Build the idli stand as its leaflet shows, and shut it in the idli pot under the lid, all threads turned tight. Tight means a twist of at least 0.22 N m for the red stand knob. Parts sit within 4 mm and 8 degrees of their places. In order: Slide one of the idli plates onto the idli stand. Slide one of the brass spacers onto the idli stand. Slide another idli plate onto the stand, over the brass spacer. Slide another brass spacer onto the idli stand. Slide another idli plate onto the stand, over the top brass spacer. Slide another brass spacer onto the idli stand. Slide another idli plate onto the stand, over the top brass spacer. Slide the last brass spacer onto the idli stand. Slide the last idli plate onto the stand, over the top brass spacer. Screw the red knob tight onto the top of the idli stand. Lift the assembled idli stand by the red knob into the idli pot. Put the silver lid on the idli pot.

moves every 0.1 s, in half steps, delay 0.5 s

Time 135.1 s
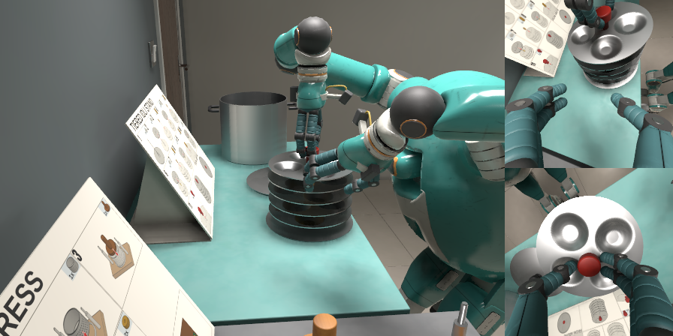C522 R530574470500600500461500408032t500475646i512524647m488524646e526535543 L535578428464571561593530521064t500541645i512460647m488460647e626534364

R502500500502608500500t500509497i500491498m500493498e511474507
R501500502502606500500t500508498i500492498m500494499
R503500503502606500500t500507498i500493498m500495499
R504500501502608500500
R504500501502608500500t500508497m500494498e514472501
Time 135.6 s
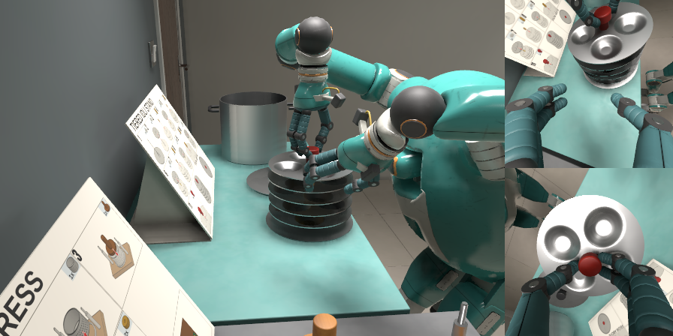C522 R530574470500600500417500444025t500479645i512521646m488521646e528532543 L535578428464571561593530521064t500541645i512460647m488460647e626534364

R504500501502608500500i500492498
R506500501502608500500t500507498e516472504
R506500501502606499500m500495499
R506502501502606499500e519470498
R504502499502608500500
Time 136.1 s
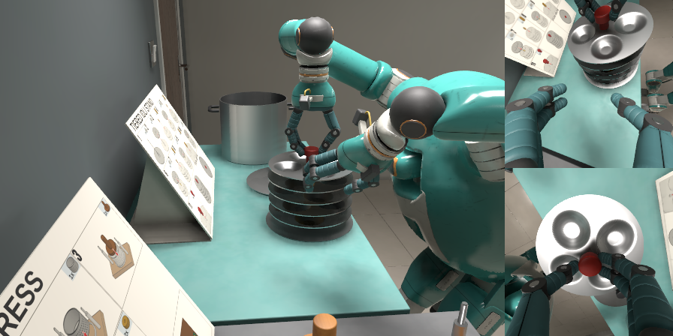C522 R531574470500600500409500542025t500479645i512521647m488521646e530525544 L535578428464571561593530521064t500541645i512460647m488460647e626534364

R504502499502608500500i500493498m500496499
R504502499502606500500i500494498
R504502499502606499500t500507498m500497499e525470491
R505502497502608499500
R505502497504608501500
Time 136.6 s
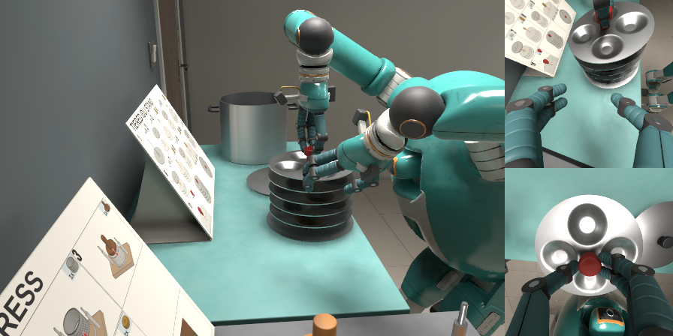C522 R531574470500600500489500599025t500478645i512521647m488520646e535517544 L535578428464571561593530521064t500541645i512460647m488460647e626534364

R503502497504606501500e510488492
R503502497502606500500e496504499
R503502497500608500500e498502500
R502502499502608500500e500500498
R503502497502606500500e500500498
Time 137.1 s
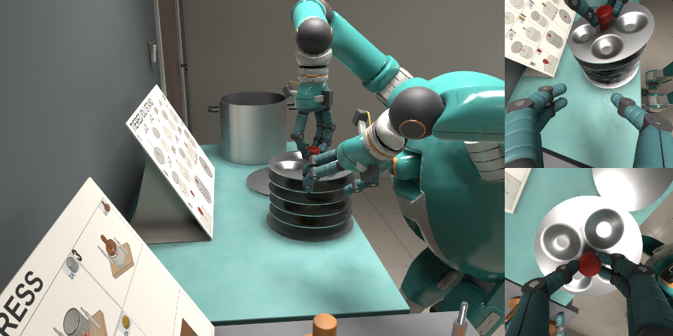C522 R530574470500600500585500552025t500478645i512521646m488520646e542508542 L535578428464571561593530521064t500541645i512460647m488460647e626534364

R503502497502606500500e505496497
R502502499500608500500
R502502499502608500500t500508497m500497499
R502502499502600500500i500494498
R500502498500562500500
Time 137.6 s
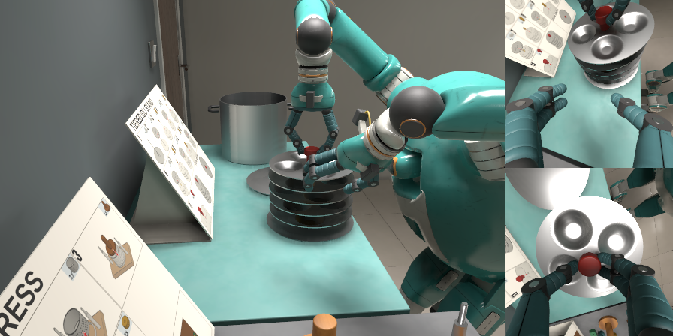C522 R530574470499600500589501455025t500478645i512521646m488520646e542508542 L535578428464571560593530521064t500541645i512460647m488460647e626534364

R500502498t500510497i500493498m500496499
Rt500512497i500492498m500495499
hold
Rt500509497i500494498m500496499
R500502498500496500500t500503499i500498499m500499499
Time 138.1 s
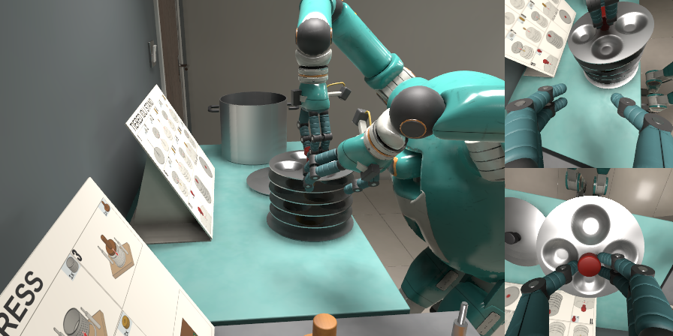C522 R530574470500600500520500402025t500478645i512520646m488520646e547503541 L535578428464571561593530521064t500541645i512460647m488460647e626534364

R500502498500486500500t500499500i500501500m500501500
R500502498500448498500t500498500i500502500m500502500
R500502498499410498500t500498500i500503500m500503500
R500500500496394499500i500502500
R500500500496390499500
R500500500498390500500e479524503
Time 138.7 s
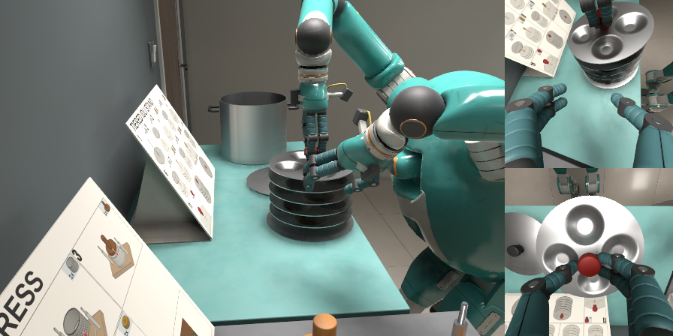C522 R530574470500600500513500401026t500477645i512521646m488520646e547503541 L535578428464571560593530521064t500541645i512460647m488460647e626534364

R500498500498390500500m500501500
R500498498498390500500i500501500
R500500498498392500500
R500500498498392500500m500501500
R500500498498390500500
